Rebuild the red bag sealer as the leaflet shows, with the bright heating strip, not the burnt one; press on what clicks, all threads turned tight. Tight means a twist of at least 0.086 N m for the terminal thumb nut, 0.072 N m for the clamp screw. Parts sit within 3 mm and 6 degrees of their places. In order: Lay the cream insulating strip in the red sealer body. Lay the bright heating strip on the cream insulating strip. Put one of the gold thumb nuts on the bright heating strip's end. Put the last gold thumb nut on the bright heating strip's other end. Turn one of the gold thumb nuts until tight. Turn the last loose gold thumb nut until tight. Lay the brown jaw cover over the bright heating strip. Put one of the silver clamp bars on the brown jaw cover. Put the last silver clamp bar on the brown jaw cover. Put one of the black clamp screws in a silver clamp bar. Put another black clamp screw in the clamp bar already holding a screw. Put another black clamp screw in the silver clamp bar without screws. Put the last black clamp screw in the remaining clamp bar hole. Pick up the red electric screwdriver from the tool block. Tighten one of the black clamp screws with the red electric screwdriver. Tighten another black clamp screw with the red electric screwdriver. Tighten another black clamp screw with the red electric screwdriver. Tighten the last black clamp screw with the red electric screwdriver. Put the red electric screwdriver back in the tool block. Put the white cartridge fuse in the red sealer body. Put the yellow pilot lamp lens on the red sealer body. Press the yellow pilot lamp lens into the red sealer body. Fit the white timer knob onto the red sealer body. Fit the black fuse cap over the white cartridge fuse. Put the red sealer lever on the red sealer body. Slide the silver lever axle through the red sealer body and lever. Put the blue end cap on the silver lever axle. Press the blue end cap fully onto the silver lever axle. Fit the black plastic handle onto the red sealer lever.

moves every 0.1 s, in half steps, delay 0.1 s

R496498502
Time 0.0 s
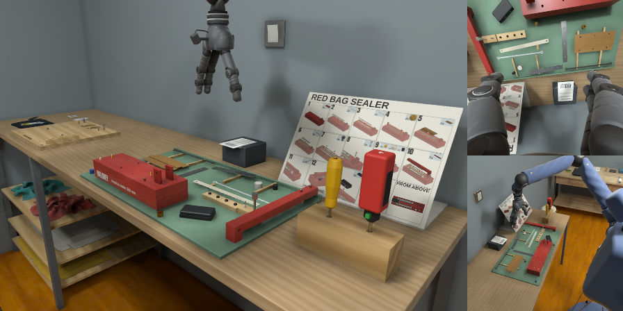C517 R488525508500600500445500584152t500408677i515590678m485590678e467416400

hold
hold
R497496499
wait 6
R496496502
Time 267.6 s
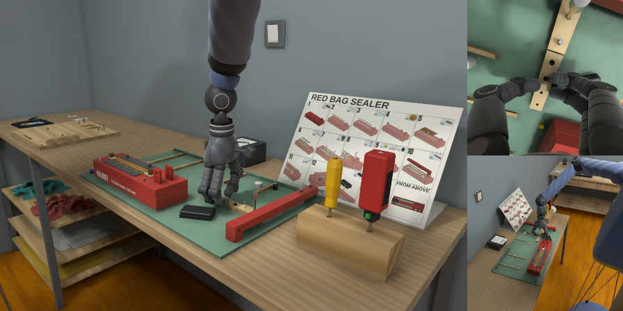C517 R493590462503600505448505415014t500481658i515518660m485518660e500439371

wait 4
Ri500500501
hold
Ri500501501
hold
Rt500504500i500496500m500496500
Rt500505500i500495500m500495500
Rm500495500
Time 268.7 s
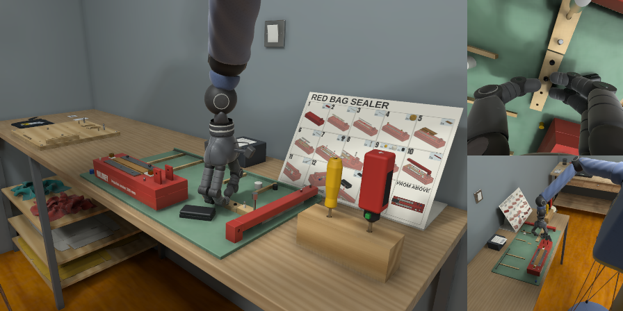C517 R493590462503600504448505415008t500484658i515515660m485515660e500439371

Rt500504500i500496500m500495500
Rt500503500i500496500m500495500
Rt500503500i500496500m500495500
R498500501t500504500i500501500m500495500
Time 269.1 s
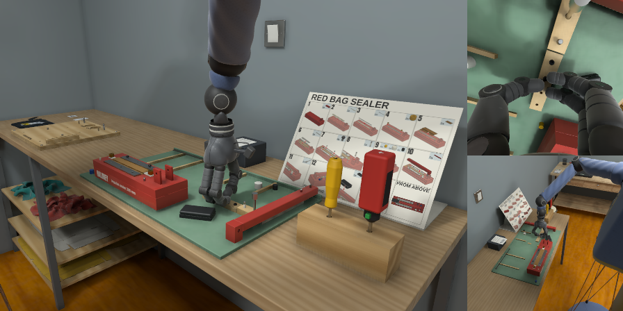C517 R493590462503600505448505415001t500487659i515512660m485510660e500439371

Rt500500499i500499500m500501500
R498498501i500499499m500501499
R497494499t500501499i500497500m500500499
R498488501t500502499
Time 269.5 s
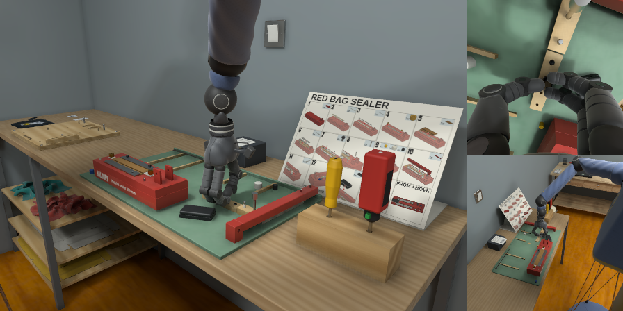C517 R493590462503600505448505415000t500488658i515512660m485509659e500439371

Rm500499500
hold
Ri500496498
hold
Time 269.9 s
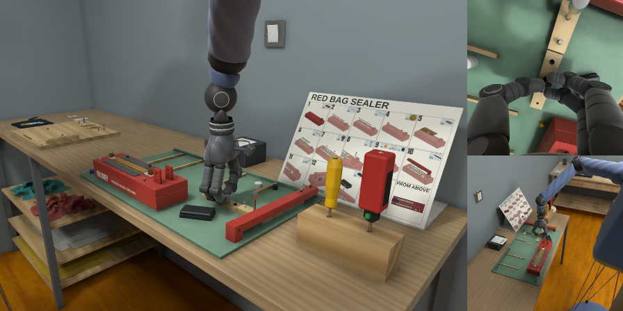C517 R493589462503600505448505415000t500488658i515512661m485508659e500439370

hold
R496488500
R496476500
R498460501
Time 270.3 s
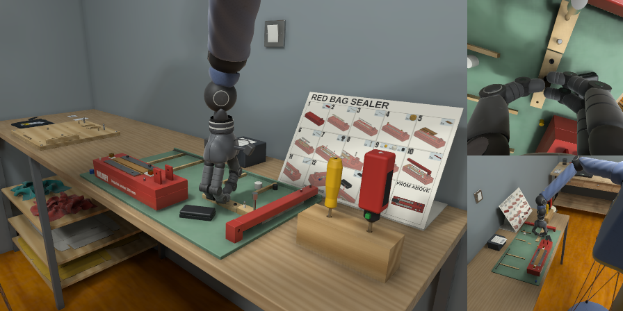C517 R493587462503600505448506415000t500488658i515512661m485508659e500438370

R498444501e504464489
R496424502
R490414502
R467416510498504501500
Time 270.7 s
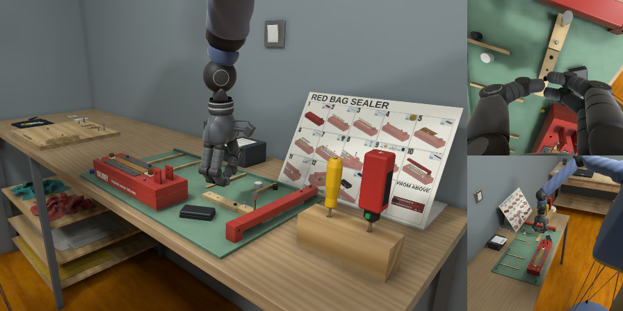C517 R492572462503600505448506415000t500488658i515512661m485508659e501428366

R443428519496508502500
R420454527496510502500e502482534
R405478532497510503500e501498546
R398492533497508503500e499512555
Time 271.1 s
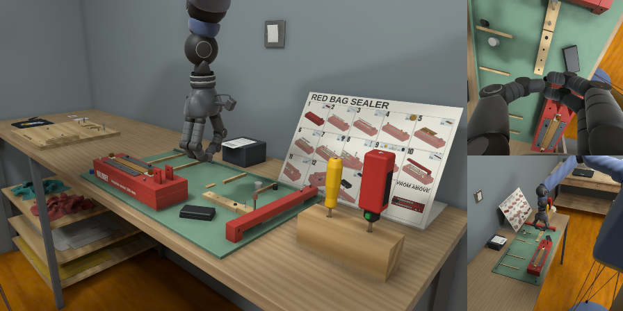C517 R477561467502600504442505419000t500488658i515512661m485508659e501424373

R400496532496508502500e498514563
R401500529498508501500e495520562
R398498531498510501500e494520564
R398498531497510503500e490520570
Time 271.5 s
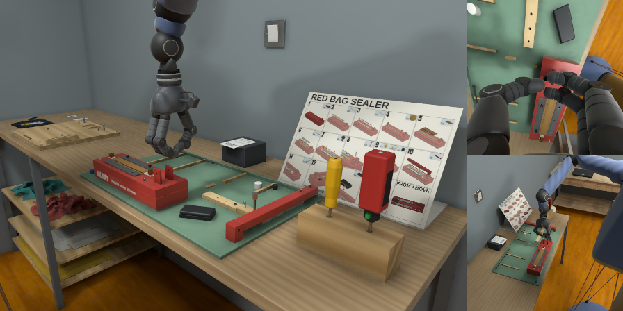C517 R452561474502600502436503424000t500488658i515512661m485508659e500427387

R401498534499508503500e485520575
R402500531498508501500e484524575
R404506530498508501500e483526574
R419520525499508503500e481534561
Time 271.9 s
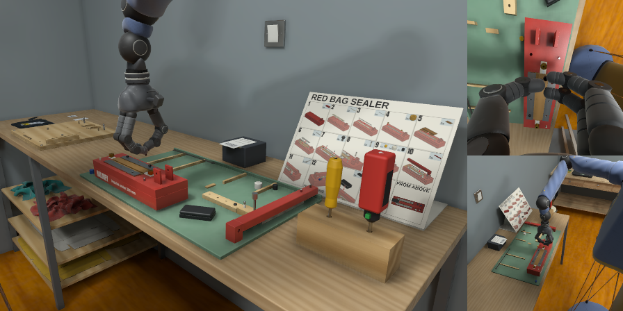C517 R434562480501600501431501427000t500488658i515512661m485508659e496432405

R444534517499506503500e484536542
R468540508498504501500e490538522
R488536503e494532507
R496522500
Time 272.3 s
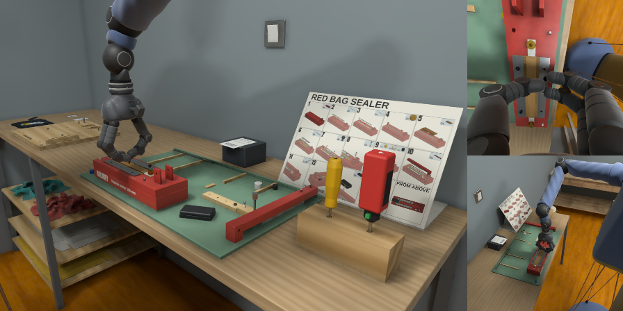C517 R426571482500600500429500430000t500488658i515512661m485508659e493439412

hold
R498498501
hold
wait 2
R498498501500502500500
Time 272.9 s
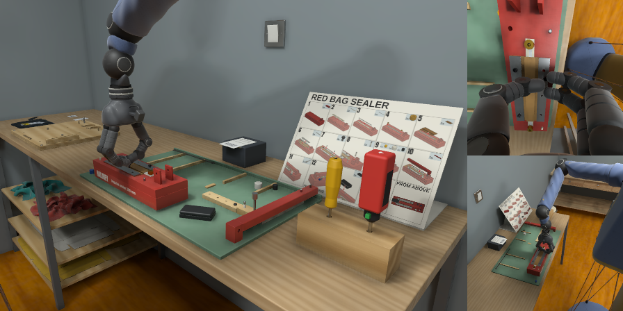C517 R426572482500600500429500429000t500488658i515512661m485508659e493440412

hold
hold
R504506500497500497500
R508512499495500494500
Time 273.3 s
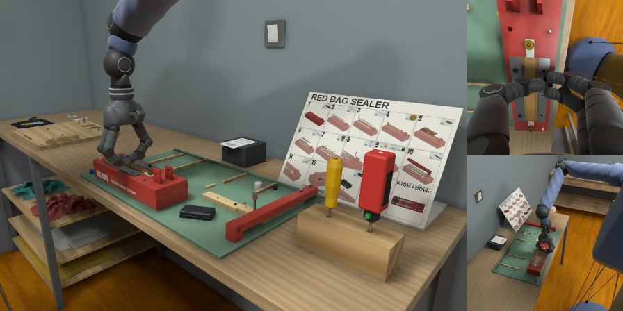C517 R427572482500600500428500430000t500488658i515512661m485508659e493440413

R506512499495500494500
R500508500
hold
hold
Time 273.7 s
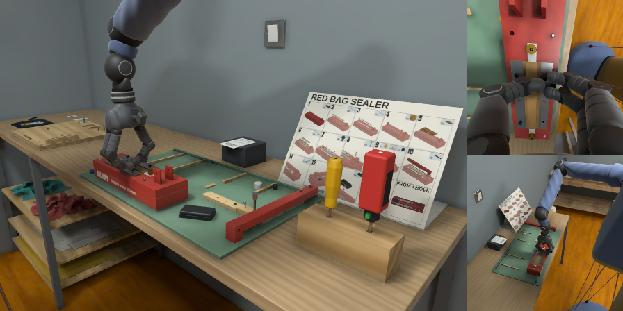C517 R428574482503600497428500430000t500488658i515512661m485508659e492441415

R497498499
hold
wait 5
R498502501
hold
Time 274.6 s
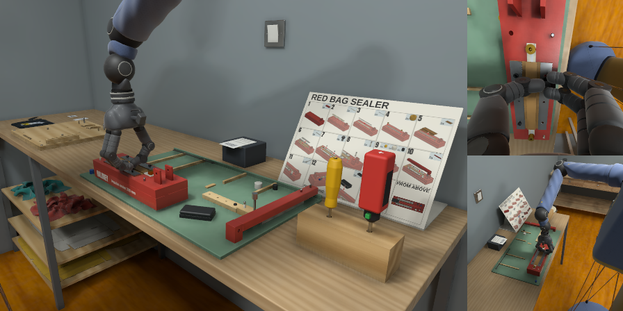C517 R428575482503600497428500430000t500488658i515512661m485508659e492441415

R496502500
R496502500
hold
R498500501
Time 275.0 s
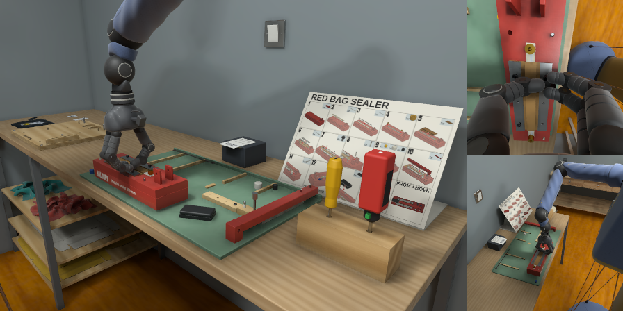C517 R428576482503600497428500430000t500488658i515512661m485508659e492442415

R498502501
hold
hold
Rt500501500i500497498
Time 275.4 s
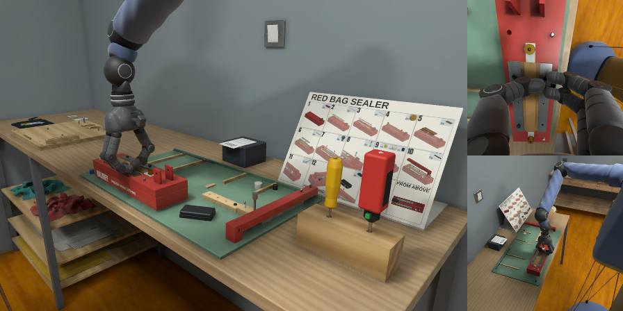C517 R428576482503600497428500430000t500488658i515512660m485508659e492442415

Rt500501500i500499499
Rt500499500i500501500m500501500
Rt500497500i500502500m500503500
Rt500496500i500504500m500504500
Rt500495500i500505501m500505500
Rt500494500i500506500m500508500
Rm500507501
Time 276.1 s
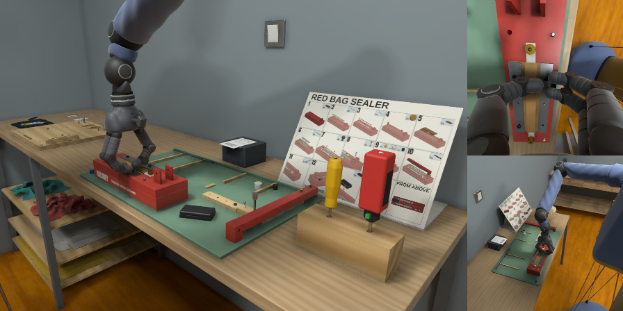C517 R428576482503600497428500430008t500484658i515516660m485512659e492442415

Ri500502500
hold
hold
R498492501
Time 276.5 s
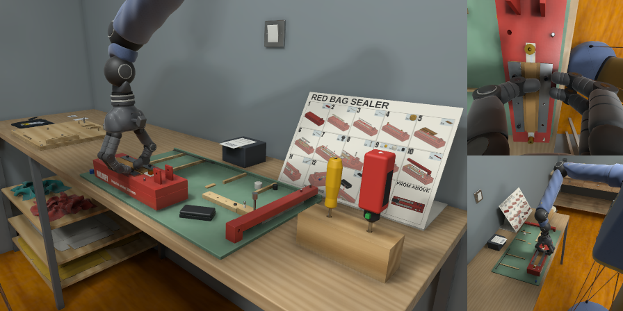C517 R428576482503600497428500430016t500480658i515519660m485518660e492442415

R498486501
R496480500
R496478500
R498484501
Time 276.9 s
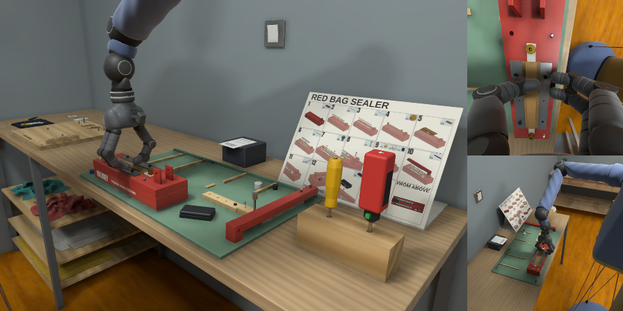C517 R428573482503600497428500430016t500480658i515519660m485518660e492440415

hold
hold
hold
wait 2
R498472501t500501500i500499500m500499500
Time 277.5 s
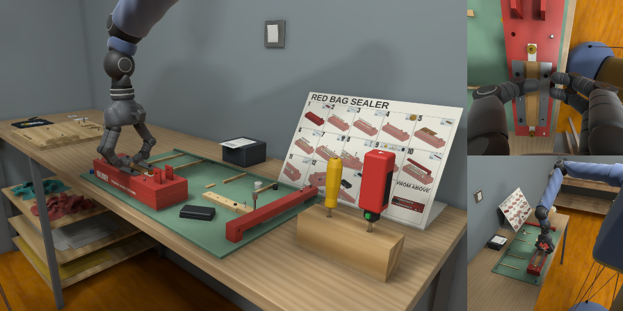C517 R428572482503600497428500430016t500480658i515519660m485518660e492440415

R505446498
R534444487500504500500e519452459
R564462476500508500500i500499500
R588478467502508499500
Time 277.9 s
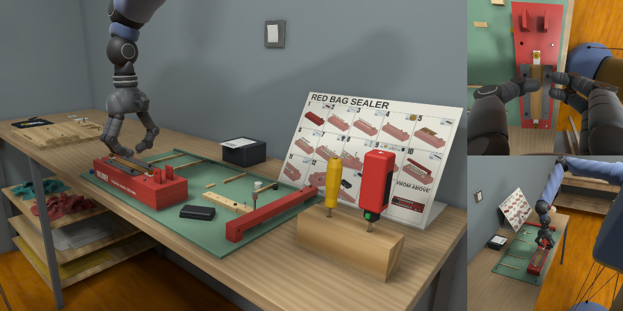C517 R436562479504600497427501432014t500481658i515518660m485518660e496431407

R597492463502508499500
R599496462502510499500
R598498465502510499500e514488410
R596498465502508499500e511486414
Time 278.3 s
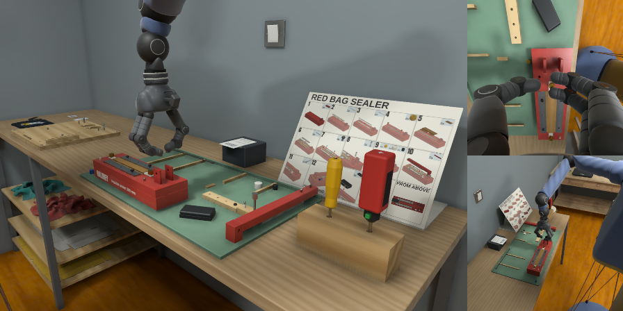C517 R458561471503600499422502437014t500481658i515518660m485517660e500428387

R598498465502508499500e508486420
R598498465504510498500
R598498465503510497500
R597504463501510497500
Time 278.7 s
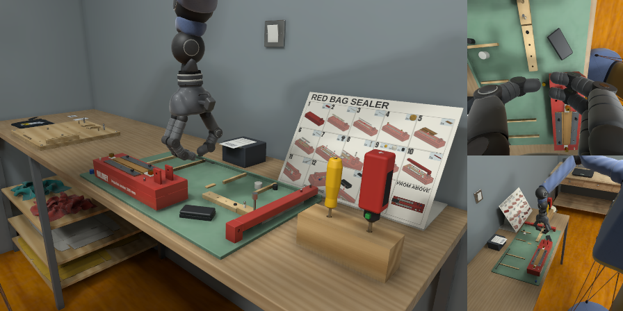C517 R480562463504600500418503443014t500481658i515518660m485517660e501425371

R594514464502508499500
R575542471504508498500e497524460
R552568479504510498500e497536484
R525580491503508497500
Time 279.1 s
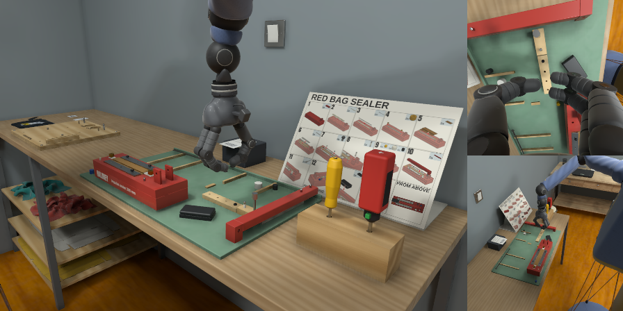C517 R497571457503600502414504449014t500481658i515518660m485517660e501429363

R505578498501506497500
R496564502502506499500
R494546501
R496524500
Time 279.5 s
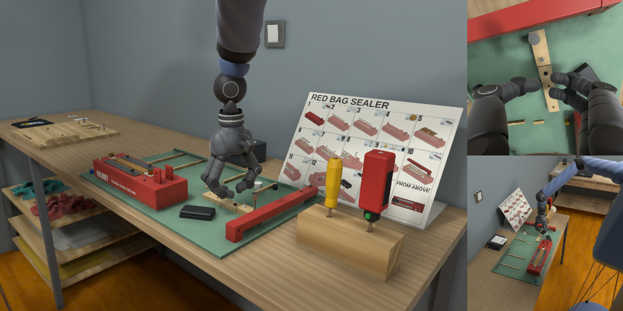C517 R499585457504600502412504452014t500481658i515518660m485517660e500439365

R497506499501500497500
hold
R496496500
hold
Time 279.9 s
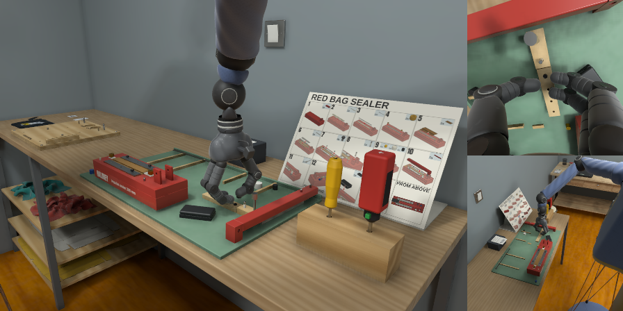C517 R498586456505600502412505452014t500481658i515518660m485517660e500439365

hold
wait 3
R499506503
R499516503
R499516503
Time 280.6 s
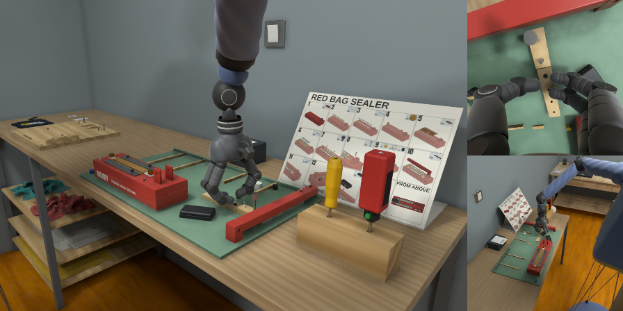C517 R499588457504600502412505452014t500481658i515518660m485517660e500441365

R499510503
R498504501
hold
hold
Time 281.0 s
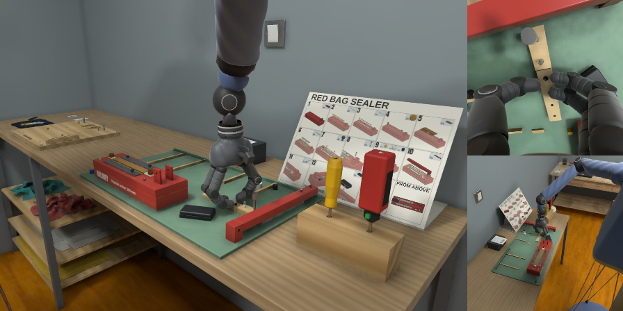C517 R499590457504600502412505452013t500481658i515517660m485517659e500442366

Rm500501501
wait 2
R498496501
R497494499
R497496499m500501501
R497500499
hold
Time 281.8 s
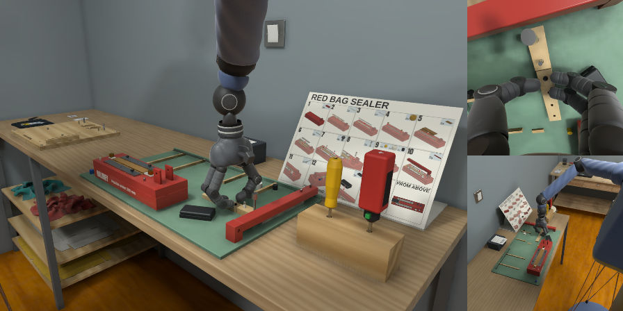C517 R499590457504600503412505452014t500481658i515517660m485517660e500442365

hold
R498500501
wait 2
Rt500505500i500495500m500495500
hold
Ri500495500
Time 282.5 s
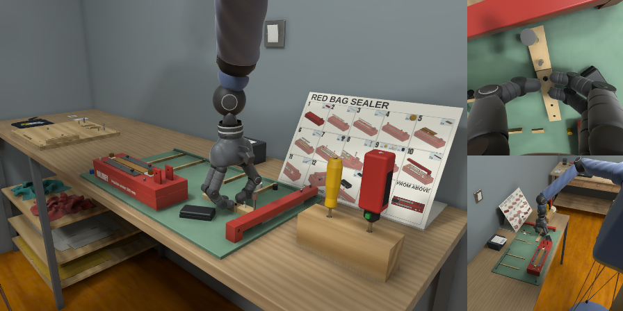C517 R499590457504600502412505452007t500484658i515515660m485514660e500442365

Rt500504500i500495500m500496500
Ri500495500m500496500
Rt500503500i500495500m500496500
Rt500499500i500500501m500496501
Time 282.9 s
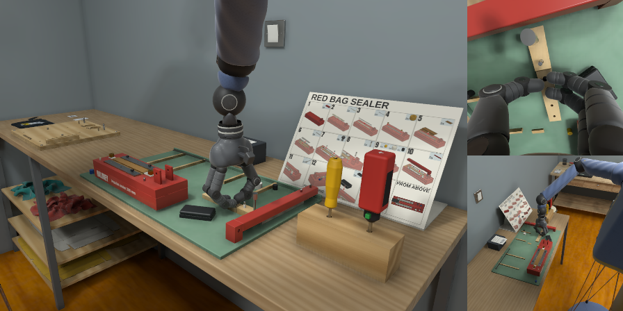C517 R499590457505600502412505452001t500487659i515511660m485510660e500442366

Rt500501499i500499500m500501500
Ri500499499m500501499
Rt500503498i500498499m500500499
R498496501t500503499
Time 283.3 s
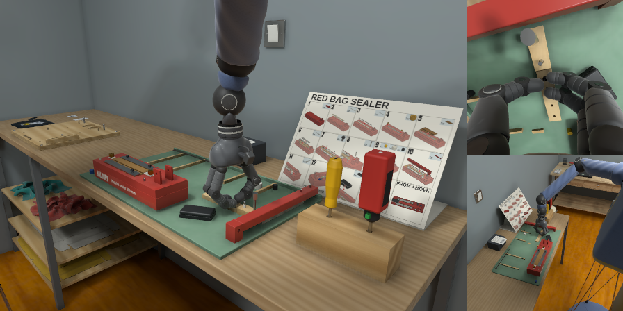C517 R499590457505600502412505452001t500487659i515511660m485509659e500442366

R498490501
R498488501t500502499
Ri500497499
hold
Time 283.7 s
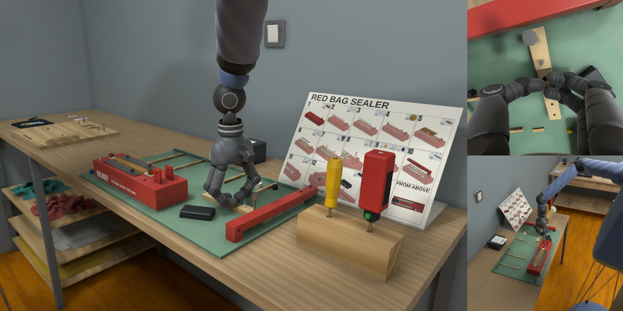C517 R499589457505600502412505452000t500488659i515512660m485508659e500441365

hold
R496488502
R496476502e502486499
R498458501e503474492
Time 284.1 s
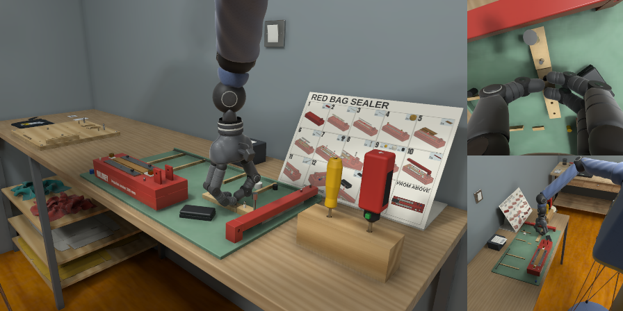C517 R499587457505600503412505452000t500488659i515512661m485508659e500439365

R497442499e503468488
R496424500e503460483
R489412505e503454488
R468416517498496501500e503456503
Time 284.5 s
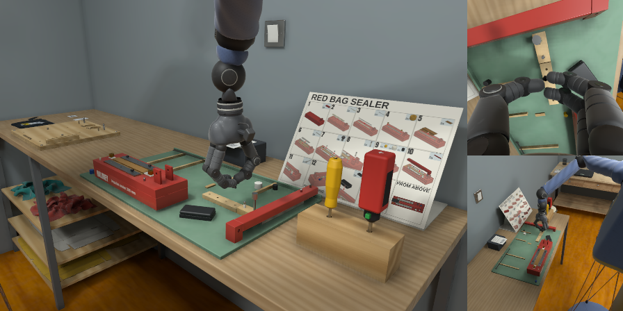C517 R498571457505600503412506452000t500488659i515512661m485508659e501430361

R443430530498494501500
R422454542496492502500
R409480547497492503500
R404494550499492503500e499508566
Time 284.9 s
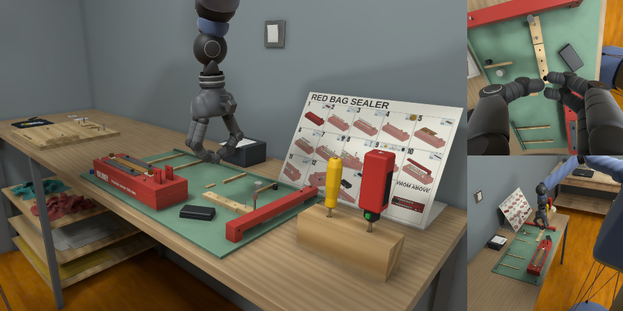C517 R483561465504600502415505447000t500488659i515512661m485508659e501426369

R405496547498492501500
R406496549498494501500
R405498547499494503500
R405498547499492503500e491512577
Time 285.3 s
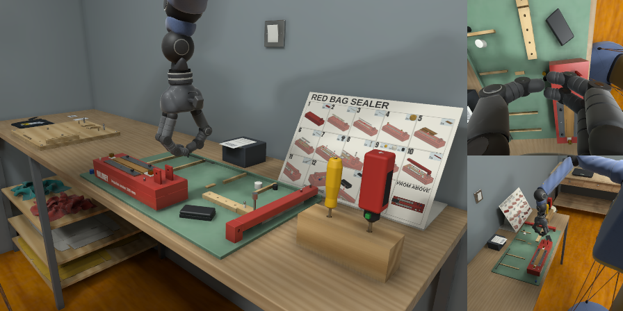C517 R463561475503600502418503443000t500488659i515512661m485508659e500428385

R403498548499492503500
R404498550499492503500
R403498548499492503500
R405496547498492501500
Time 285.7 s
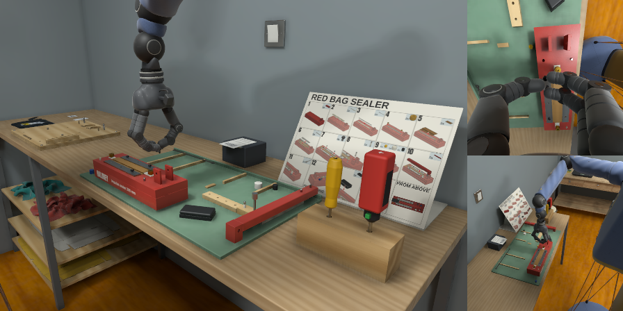C517 R442561485501600501421502438000t500488659i515512661m485508659e497431404

R405496547498492501500t500501500i500496498e472512589
R405498547501494502500e469510586
R406500549501494502500e467514583
R407502546499492503500e463520583
